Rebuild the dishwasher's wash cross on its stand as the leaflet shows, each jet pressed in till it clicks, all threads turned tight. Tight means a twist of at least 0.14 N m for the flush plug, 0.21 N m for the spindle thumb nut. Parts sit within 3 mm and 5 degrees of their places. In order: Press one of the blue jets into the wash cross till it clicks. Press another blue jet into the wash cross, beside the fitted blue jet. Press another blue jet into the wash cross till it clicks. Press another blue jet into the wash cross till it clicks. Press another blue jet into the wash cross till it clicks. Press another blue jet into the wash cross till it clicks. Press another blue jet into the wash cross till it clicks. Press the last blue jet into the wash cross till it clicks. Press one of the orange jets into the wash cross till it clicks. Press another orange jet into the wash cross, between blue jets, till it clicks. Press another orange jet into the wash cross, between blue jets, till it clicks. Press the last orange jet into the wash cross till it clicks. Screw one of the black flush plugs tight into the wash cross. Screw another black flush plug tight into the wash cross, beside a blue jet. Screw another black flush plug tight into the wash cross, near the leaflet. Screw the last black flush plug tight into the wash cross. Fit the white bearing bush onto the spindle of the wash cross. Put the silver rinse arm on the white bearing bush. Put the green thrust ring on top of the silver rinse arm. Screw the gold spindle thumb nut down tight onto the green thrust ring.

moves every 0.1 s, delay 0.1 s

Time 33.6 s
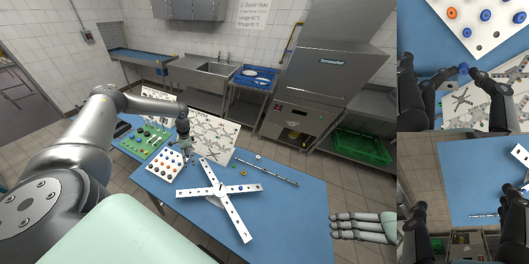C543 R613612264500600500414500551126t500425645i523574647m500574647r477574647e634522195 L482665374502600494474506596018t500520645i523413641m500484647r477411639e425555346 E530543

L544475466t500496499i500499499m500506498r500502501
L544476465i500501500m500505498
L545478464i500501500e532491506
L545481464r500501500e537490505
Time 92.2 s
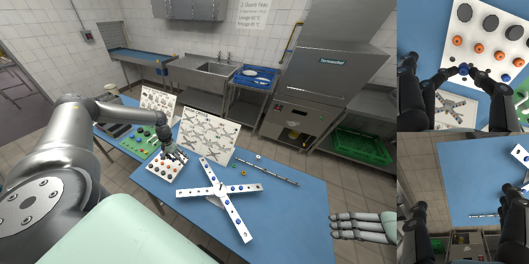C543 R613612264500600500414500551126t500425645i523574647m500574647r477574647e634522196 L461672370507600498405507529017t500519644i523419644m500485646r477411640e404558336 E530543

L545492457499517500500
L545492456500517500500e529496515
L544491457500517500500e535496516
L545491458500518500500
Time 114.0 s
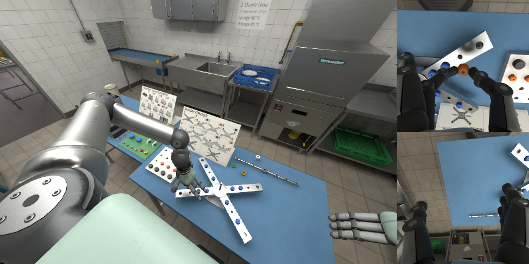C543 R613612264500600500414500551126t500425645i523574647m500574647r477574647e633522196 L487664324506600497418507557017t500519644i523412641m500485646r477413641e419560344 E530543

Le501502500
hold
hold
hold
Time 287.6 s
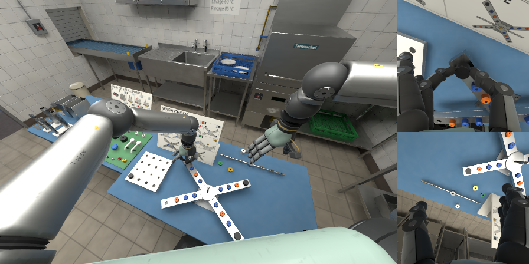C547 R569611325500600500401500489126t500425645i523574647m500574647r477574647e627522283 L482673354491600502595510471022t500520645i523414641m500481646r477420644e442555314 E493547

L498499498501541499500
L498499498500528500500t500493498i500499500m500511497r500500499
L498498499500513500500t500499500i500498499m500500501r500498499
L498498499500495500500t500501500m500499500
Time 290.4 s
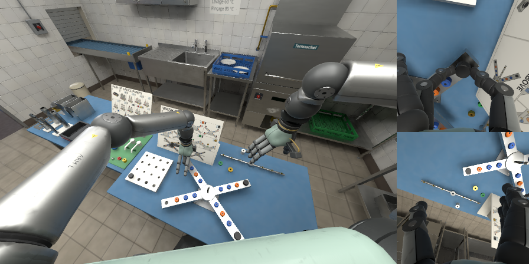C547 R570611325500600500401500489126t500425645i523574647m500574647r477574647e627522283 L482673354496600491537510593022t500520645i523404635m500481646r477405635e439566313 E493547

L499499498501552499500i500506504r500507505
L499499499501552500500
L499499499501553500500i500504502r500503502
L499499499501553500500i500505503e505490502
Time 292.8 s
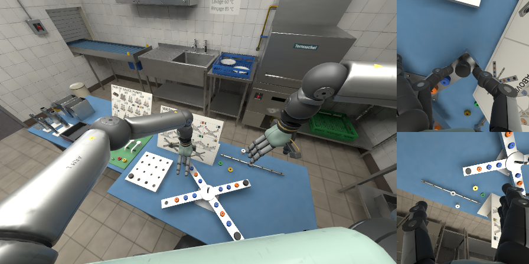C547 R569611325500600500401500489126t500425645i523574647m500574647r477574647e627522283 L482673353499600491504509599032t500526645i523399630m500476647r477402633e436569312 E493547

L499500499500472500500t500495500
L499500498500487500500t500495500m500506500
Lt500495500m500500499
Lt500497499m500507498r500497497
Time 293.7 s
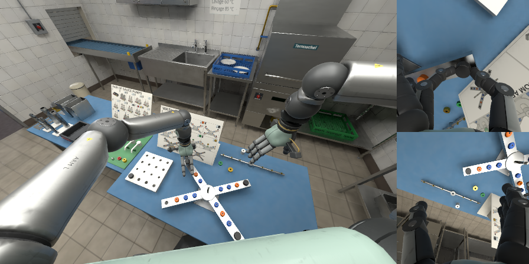C547 R570611325500600500401500489126t500425645i523574647m500574647r477574647e627522283 L482673354500600490493510599022t500521644i523403633m500481646r477406637e436570312 E493547

L499499499501550499500t500486495i500507504r500502502
L499499499501552500500i500507504r500502501
L499499499501553500500i500507504r500502501
L499499499501552500500i500506504
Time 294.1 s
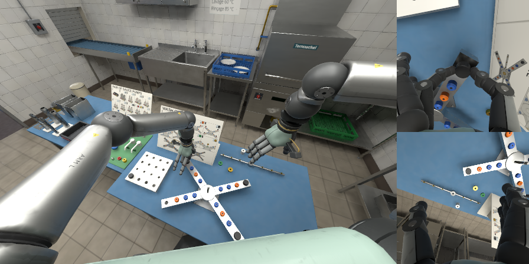C547 R569611325500600500401500489126t500425645i523574647m500574647r477574647e627522283 L482673354494600493562509578022t500520644i523411639m500481646r477410639e440564314 E493547

L499499499501552500500i500506503
L499499499501552500500i500506503
L499499499501552500500i500506503e503489502
L499499500500552500500e499492499
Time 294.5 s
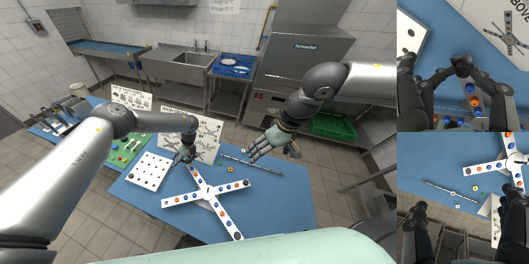C547 R569611325500600500401500489126t500425645i523574647m500574647r477574647e627522284 L482673354490600499599510510022t500520644i523418643m500481646r477416643e443558314 E493547

L499499500500549499500e494496500
L499499500501541499500
L499499500501528500500t500493498m500512496r500498499
L499498500500513500500t500499500i500499500m500500501r500499500
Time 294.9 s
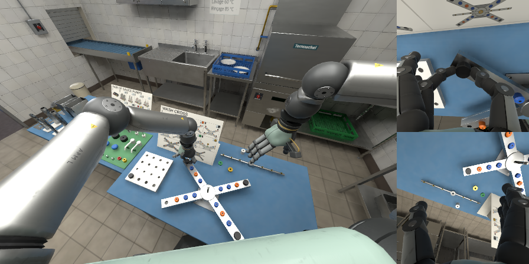C547 R569611325500600500401500489126t500425645i523574647m500574647r477574647e627522284 L482673354492600505581509442022t500521645i523422645m500481646r477416643e441554315 E493547

L500498500500495500500t500500499m500499500
L500498500500478500500m500499500
L499499500500463500500t500500499m500499499r500501500
L498499499500453500500t500501500i500499499m500499500r500499500
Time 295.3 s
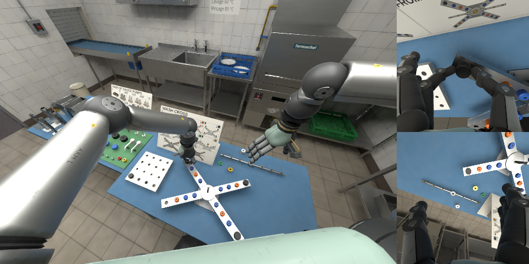C547 R569611325500600500401500489126t500425645i523574647m500574647r477574647e627522283 L482673354491600505587510451026t500523644i523421645m500479647r477416643e441556314 E493547

L498499499500449500500t500504500i500496498m500495499r500498499
L498499498500448500500t500504500m500496500r500499500
L499500498499448500500t500503500i500493496r500495497
L499500499499447500500t500501500i500487492r500491494
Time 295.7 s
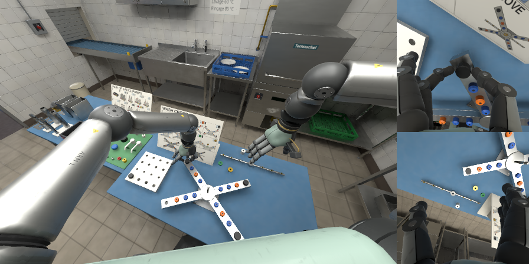C547 R569611325500600500401500489126t500425645i523574647m500574647r477574647e627522283 L482673354490600499598510516031t500525644i523418643m500476646r477414642e440561314 E493547

L499499498500448500500i500487491r500490492
L499499498500449500500i500487491r500494495e497510498
L499499499500448500500i500491493r500491493
L499499499499448500500i500494495r500490492e495505498
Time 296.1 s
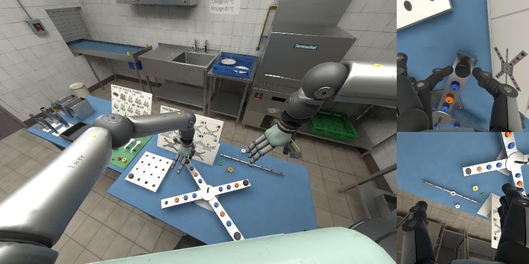C547 R569611325500600500401500489126t500425645i523574647m500574647r477574647e627522283 L482673354495600492557509581033t500526644i523405635m500475647r477408638e439567313 E493547

L498500498499452500500t500498500i500496497m500503500r500490492e495502500
L499499499500459500500t500496500i500497498m500505500
L499500499500472500500
L499500498500487500500t500496500m500505500
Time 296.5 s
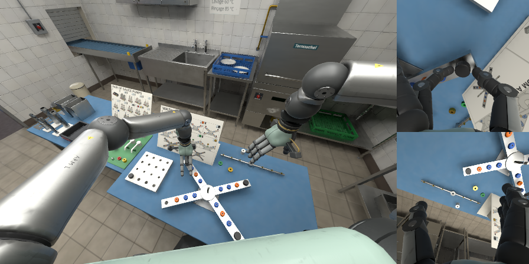C547 R569611325500600500401500489126t500425645i523574647m500574647r477574647e627522283 L482673354501600491489509599030t500525644i523397629m500477647r477399630e435569312 E493547

Lt500496501m500500499
Lt500499501m500499500
Lt500496499i500501501m500509497r500500499
L499499498500508500500t500491496i500504504m500518494r500503503
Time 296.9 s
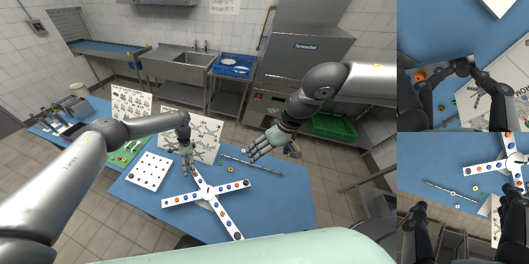C547 R570611325500600500401500489126t500425645i523574647m500574647r477574647e627522283 L482673354502600491478509597026t500522645i523397629m500478647r477398630e434570312 E493547

L499499498500522500500t500486494i500508506m500524490r500506505
L499499499500536500500i500507506m500522491r500507506
L499499499501546500500t500486495i500506505m500522491r500507505
L499499499501551500500i500507505r500506504
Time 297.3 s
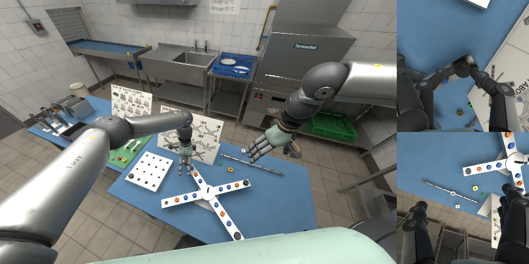C547 R570611325500600500401500489126t500425645i523574647m500574647r477574647e627522283 L482673354498600490518510598022t500521644i523404635m500481646r477405636e437568313 E493547

L499499499501552500500r500504503
L499499499501552500500
L499499499500552499500i500505503
L499499499500552499500i500506503r500499499
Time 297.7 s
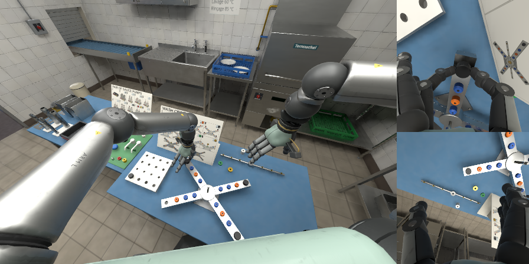C547 R569611325500600500401500489126t500425645i523574647m500574647r477574647e627522284 L482673354492600495582510556022t500521644i523411640m500481646r477412641e441562314 E493547

L499499499501552500500e504489501
L499499500501552500500i500505502
L499499500501552500500i500505502r500502501e498493500
L499499500501549499500i500505502r500504502
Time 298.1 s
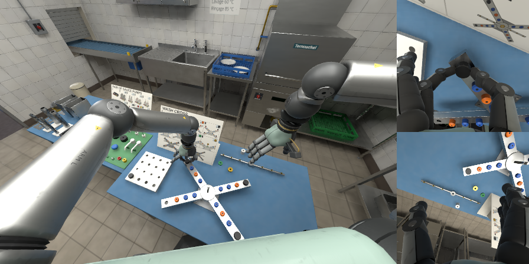C547 R569611325500600500401500489126t500425645i523574647m500574647r477574647e627522284 L482673354490600502598510481022t500521644i523418643m500481646r477412640e443556314 E493547

L499499500501541499500
L499498500501528500500t500493498i500501500m500511497r500501500
L500498501500512500500t500499500i500498499m500499500r500497499
L500498501500495499500t500500499i500497499
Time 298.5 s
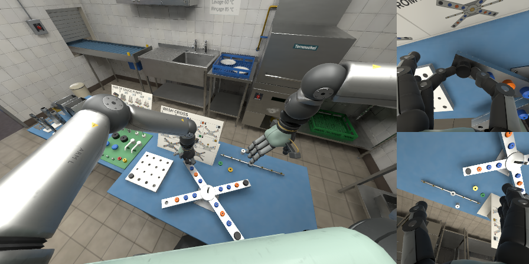C547 R569611325500600500401500489126t500425645i523574647m500574647r477574647e627522284 L482674354492600506574510434023t500522645i523422644m500481646r477415642e442553315 E493547

L500498500500478499500t500500499m500499500r500498499
L499499499500464500500t500500499m500499500
L499499499500454500500t500501500
L499499498499449500500t500503500m500497500r500499499
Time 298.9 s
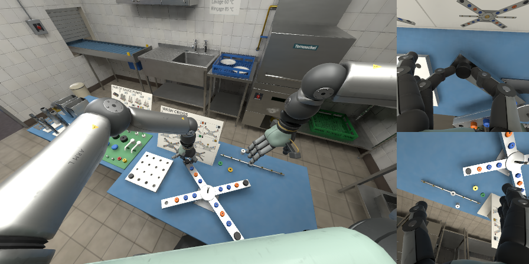C547 R569611325500600500401500489126t500425645i523574647m500574647r477574647e627522283 L482674354491600503594509467026t500523644i523419643m500479646r477415642e441555314 E493547

L498500498499447500500r500500499
L498500498499447500500t500502500i500498499
L499499498500448500500i500489493m500498500r500489493
L499499499500448501500i500485491r500486491
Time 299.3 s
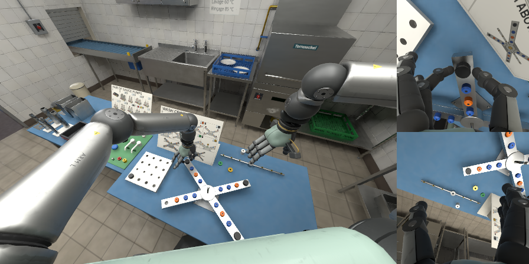C547 R569611325500600500401500489126t500425645i523574647m500574647r477574647e627522283 L482673354492600495585509553032t500526644i523416642m500477646r477417644e440565313 E493547

L499499499499447500500i500484490r500482487
L499499498499448500500t500501500i500489492r500489491e496509498
L498499498500449500500i500494495r500493494
L499499499500452500500t500498500i500497497m500503500r500494494e494505500
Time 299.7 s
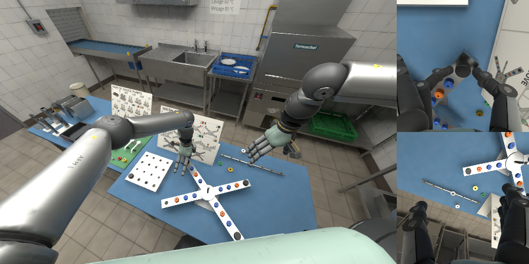C547 R569611325500600500401500489126t500425645i523574647m500574647r477574647e627521283 L482673354497600491531509595033t500526644i523401632m500476646r477404635e438568313 E493547

L499500499499459500500t500496500m500504500
L499500499500472500500m500504500
L499500498500488500500t500496500i500497497m500504500e500501500
L499499498500497500500t500496500m500499500
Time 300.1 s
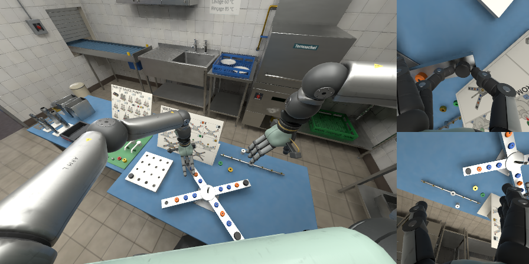C547 R570611325500600500401500489126t500425645i523574647m500574647r477574647e627522283 L482674354502600491479509597026t500523644i523401632m500479647r477402634e434570312 E493547

Lm500499500
Lt500501500m500502499
Lt500495499i500498498m500511497r500496497
Lt500490496i500501501m500519493r500499500
L499499497t500485494i500504503m500522491r500504503
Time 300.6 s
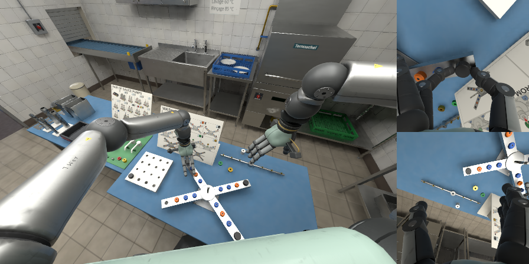C547 R569611325500600500401500489126t500425645i523574647m500574647r477574647e627522283 L482673353502600491478509597025t500522645i523401633m500480646r477402633e434570312 E493547

Lt500486495i500506504r500507505
Lt500485495i500506504m500521492r500507505
Li500507504
Li500507504r500501500
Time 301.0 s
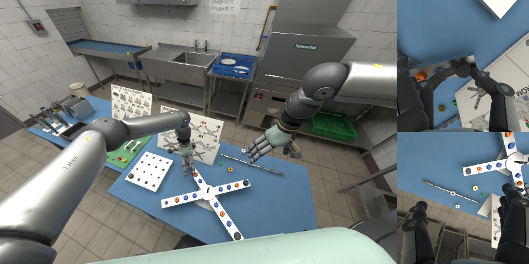C547 R569611325500600500401500489126t500425645i523574647m500574647r477574647e627522283 L482674353502600491478509597022t500521644i523408637m500482646r477410640e434570312 E493547

L499499498500502500500i500507504
L499499498500515500500i500507504
L499499498500529500500i500507504
L499499498501541500500t500486495i500507503
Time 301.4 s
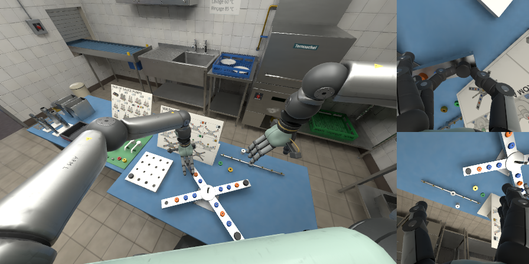C547 R570611325500600500401500489126t500425645i523574647m500574647r477574647e627522283 L482673353501600491488509599022t500521644i523415642m500482646r477416643e435569312 E493547

L499499498501549500500
L499499498500552500500
L498499498500552500500
L498499498501552500500
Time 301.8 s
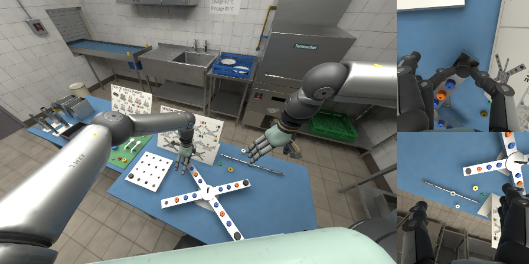C547 R569611325500600500401500489126t500425645i523574647m500574647r477574647e627522283 L482673353495600492554510584022t500521644i523422645m500482646r477416643e440564313 E493547

L498499498501552500500
L498499499500552500500e505491500
L499499499500552500500
L499499499501552499500e497494501
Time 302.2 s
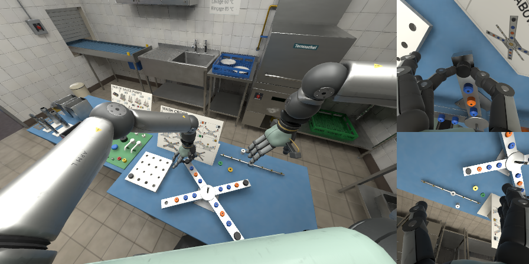C547 R569611325500600500401500489126t500425645i523574647m500574647r477574647e627522283 L481673354490600499599510510022t500521644i523423645m500482646r477416643e442557314 E493547

L499499499501551499500
L499499499501545499500
L499499499500535500500t500489496m500515494r500496498
L499499499500520500500t500496499m500505499r500499499
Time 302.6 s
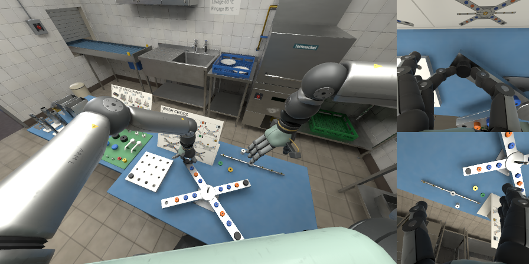C547 R569611325500600500401500489126t500425645i523574647m500574647r477574647e627522284 L482674354492600505585509448022t500521644i523423645m500482646r477416643e441554314 E493547

L499498499500505500500t500501500m500499500r500501500
L499498500500486500500r500501501
L499499500500471500500t500501500
L499499499500459500500m500499500
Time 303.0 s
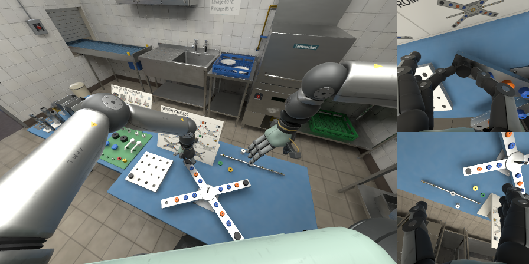C547 R569611325500600500401500489126t500425645i523574647m500574647r477574647e627522283 L481673354492600505583509446026t500523645i523423645m500480646r477416643e441554314 E493547

L499499499500451500500t500503500i500495498m500496500r500498499
L499499499500448500500r500497498
L498500498499447500500t500503500
L498500498499447500500t500501500i500490495r500493495
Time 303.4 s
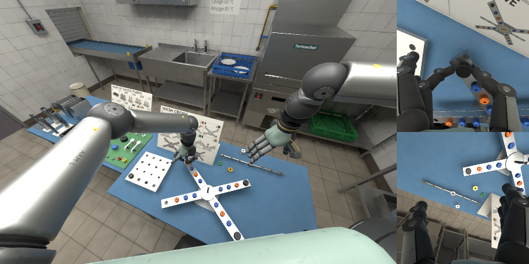C547 R569611325500600500401500489126t500425645i523574647m500574647r477574647e627522283 L481673354491600500599509506030t500525645i523419644m500477646r477414642e441559314 E493547

L499499498500448500500i500487492m500499500r500490493
L499499498500448500500i500487491r500485489
L499499499499448500500i500489491m500499500
L499499499499448500500i500491493r500493494e497508499
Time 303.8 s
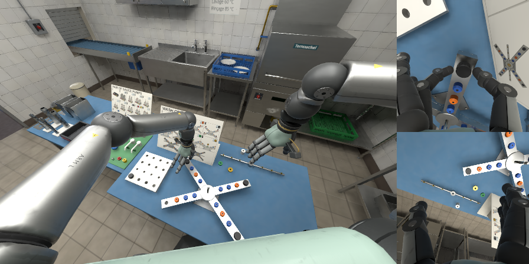C547 R569611325500600500401500489126t500425645i523574647m500574647r477574647e627522283 L481673353494600493565509575033t500526645i523407637m500476646r477407637e439566313 E493547

L499499498500450500500t500498500i500493495m500501500r500495495
L499499499500456500500t500495500m500505500
L499500498499464500500t500495500e496502499
L499500498500480500500t500495500m500505500
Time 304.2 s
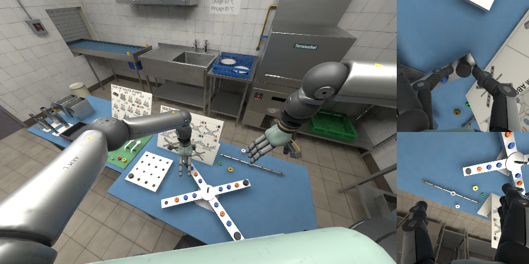C547 R569611325500600500401500489126t500425645i523574647m500574647r477574647e627522283 L482673353500600491497509600031t500525645i523397629m500477646r477399630e434570312 E493547

L499499499500494500500t500499500m500505500
L499500498500499500500t500498500m500501500
Lt500493498i500502501m500509497r500501502
Lt500487495i500505504m500517493r500504503
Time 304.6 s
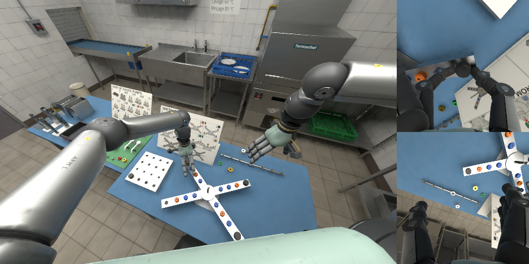C547 R570611325500600500401500489126t500425645i523574647m500574647r477574647e627522283 L482673353502600491478509597025t500523645i523397629m500480647r477398629e434570312 E493547

L499499498500503500500t500484494i500506505m500522491r500506505
L499499498500515500500i500506505r500506505
L499499498500529500500t500484494i500506505r500506505
L500499498501541500500i500507505r500507505
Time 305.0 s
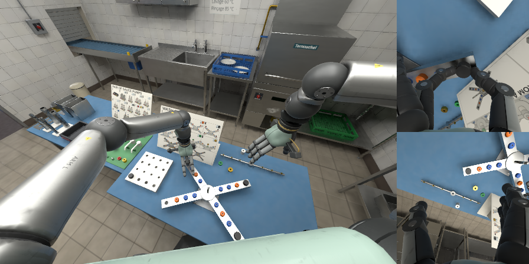C547 R570611325500600500401500489126t500425645i523574647m500574647r477574647e627522283 L482674353501600491488509599022t500521645i523403634m500482646r477403633e435569312 E493547

L500499498501549500500i500507505r500507505
L499499498500552500500i500507504r500507504
L499499498500552500500i500507504r500507504
L499499498501552500500i500506503r500507504e512484502
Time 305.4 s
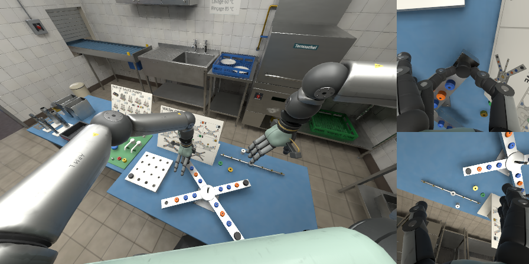C547 R569611325500600500401500489126t500425645i523574647m500574647r477574647e627522283 L482674353495600492554510584022t500521645i523411640m500482646r477411639e440564313 E493547

L499499498501552500500i500506503r500507504
L499499498500552500500i500505503r500507504e504492500
Re499500502 L499499498500553499500i500505502e497498500
L499499498501553499500
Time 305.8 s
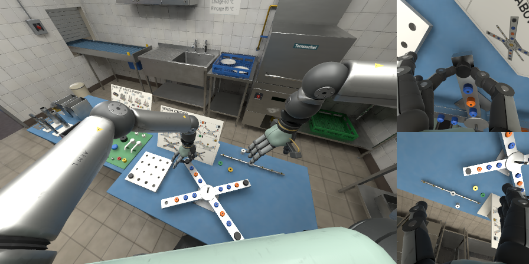C547 R569610325500600500401500489126t500425645i523574647m500574647r477574647e627521283 L481673354490599498597510520022t500521645i523418643m500482646r477419644e443557314 E493547

L499499499501551499500e497493501
L499499499501544500500
L499499499501536500500t500488496m500516494
L499498499500521500500t500496499m500506498
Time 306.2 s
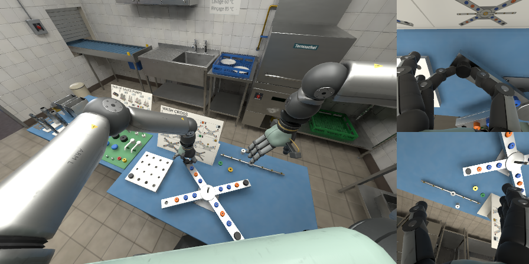C547 R569611325500600500401500489126t500425645i523574647m500574647r477574647e627522283 L482673354492600505585509448022t500521645i523422645m500482646r477422645e441554314 E493547

L499498499500504500500t500501500m500499500
L499498499500486500500
L499498499500471499500t500501500
L499499499500458500500m500499500
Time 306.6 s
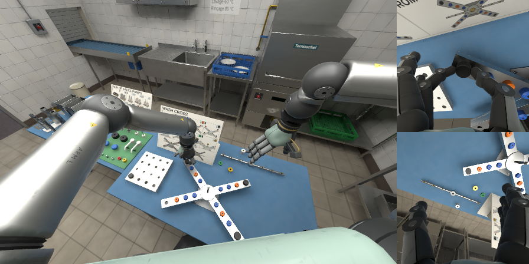C547 R569611325500600500401500489126t500425645i523574647m500574647r477574647e627522283 L482673354492600506580510440026t500523645i523422645m500480646r477422645e441553314 E493547

L499500499499450500500t500503500m500497500
L499499499499448500500
L498499499500448500500i500498499m500497500r500498499
L498499498500448500500i500488494r500487493
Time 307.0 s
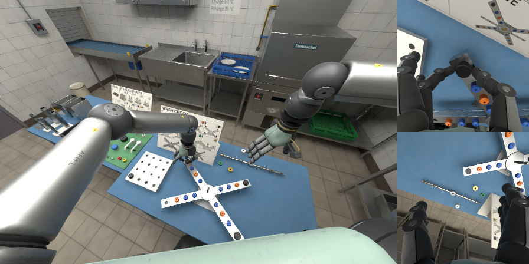C547 R569611325500600500401500489126t500425645i523574647m500574647r477574647e627522283 L482673354491600499599509506030t500525645i523422645m500478646r477422645e441560314 E493547

L498500498499448500500i500486492r500483490
L499499498499447500500i500484490m500499500r500483489
L499499498500447500500i500486490e498511499
L499499499500448501500r500492493
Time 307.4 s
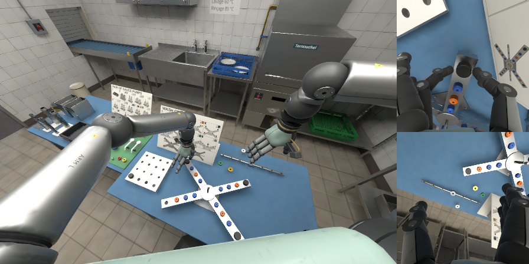C547 R569611325500600500401500489126t500425645i523574647m500574647r477574647e627522283 L482673353494600493565509576033t500526645i523409638m500476646r477406637e439567313 E493547

L499500499499450500500t500498500i500493495m500502500r500494495e496504499
L499500499499456500500t500495500m500505500
L499499499500464500500t500495500
L499500498500479500500t500495500m500505500
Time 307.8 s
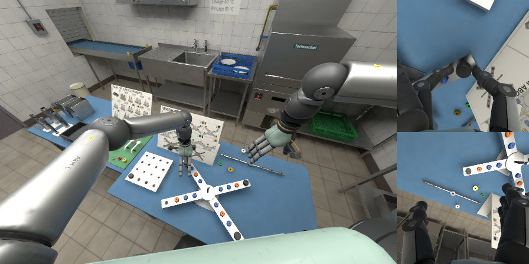C547 R569611325500600500401500489126t500425645i523574647m500574647r477574647e627522283 L482674353500600490496510599030t500525645i523397629m500477647r477398629e435570312 E493547

Lt500499500m500505500
Lt500497499m500503499
Lt500491497i500501501m500511496r500503502
L499499498500503500500t500485495i500504503m500519492r500506505
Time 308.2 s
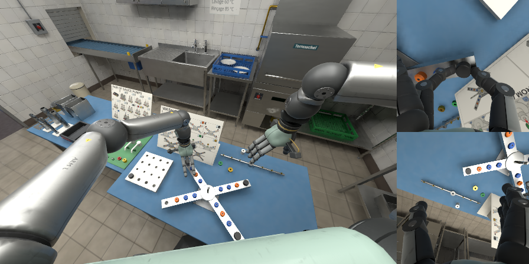C547 R570611325500600500401500489126t500425645i523574647m500574647r477574647e627522283 L482674353502600491478510597025t500523645i523399631m500480647r477397629e434571312 E493547

L499499498500515500500t500484494i500507506m500521491r500506505
L499499498501530500500t500484494i500507505m500521491r500506505
L500499498501542500500t500484494i500506505r500506505
L499499498500550500500i500507505r500507505
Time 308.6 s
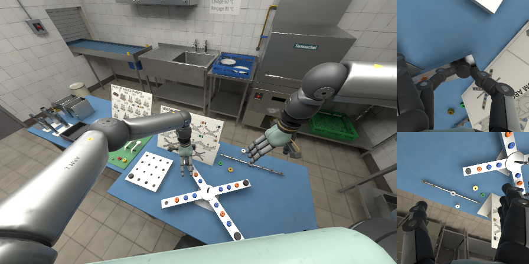C547 R570611325500600500401500489126t500425645i523574647m500574647r477574647e627522283 L482674353499600491509509599022t500522645i523406636m500482646r477404635e437568313 E493547

L499499498500553500500i500507504r500507505
L499499498501553499500i500504503
L499499498501554499500i500504502r500505503e510482503
L499499498501552500500i500504502
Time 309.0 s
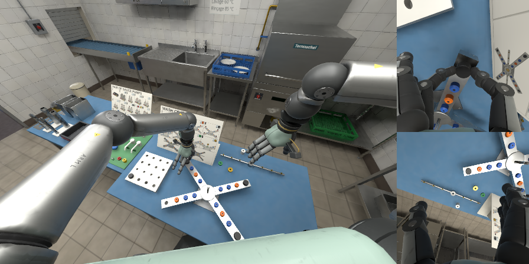C547 R569611325500600500401500489126t500425645i523574647m500574647r477574647e627522283 L481674353493600494578509562022t500521645i523412641m500482646r477411640e441561314 E493547

L499499498500546500500i500502501e507491501
L499499498500536500500t500488496i500501500m500516494r500501501
L499498498500521500500t500496499i500499500m500506499r500499500e500499499
L499498498501505500500t500501500i500499499m500499500
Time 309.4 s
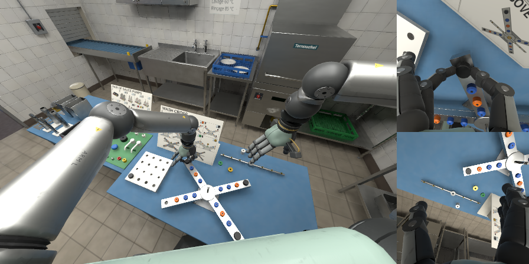C547 R569611325500600500401500489126t500425645i523574647m500574647r477574647e627522283 L481674353490600499599510509022t500522645i523415642m500482646r477414642e442557314 E493547

L499498499500486500500
L499498499500470500500t500501500r500499499
L499499499500457500500i500499500m500499500
L498499500500450500500t500503500m500497500r500497498
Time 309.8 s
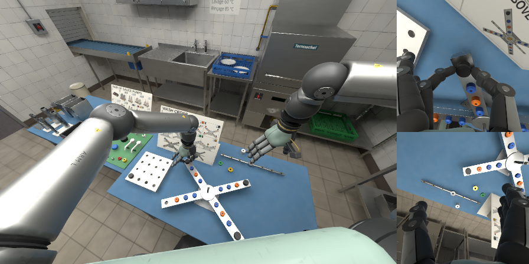C547 R569611325500600500401500489126t500425645i523574647m500574647r477574647e627522283 L482673353491600498596510525026t500524645i523415642m500480646r477413642e442560314 E493547

L498500499499448500500t500504500r500496498
L498499498499446500500
L499499498500446500500t500501500i500493495m500498500r500493495
L499499498500448500500t500497500i500484487m500501500r500485488e491508498
